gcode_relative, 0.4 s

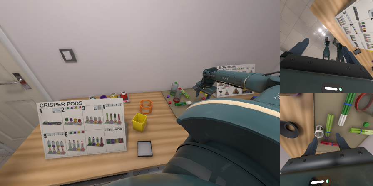R 201 -756 139, -5 -22 -97, 98 -19 0, 60. L 472 236 385, 0 0 -100, 0 -100 0, 110. Base. Head -41 36. Camera 95 -57 570, 61 -53 -58, -66 -75 0

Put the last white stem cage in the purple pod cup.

T1 G91 G1 X-35.5 Y-23.9 Z-47.9 A1.5 B0.2 C-5.5 S59.9
